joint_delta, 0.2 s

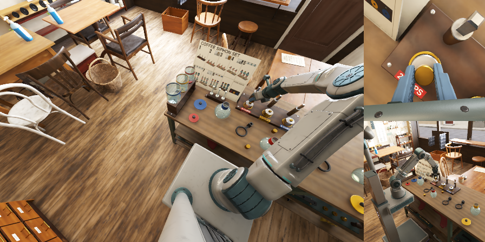R joints 17 48 21 97 -1 24 -49, 655 29 854, 24 24 -94, 71 -71 1, 25. Torso joints 529. Base. Camera -23 183 1520, 39 23 -89, 52 -86 0

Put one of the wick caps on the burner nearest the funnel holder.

R498513498501498485499490
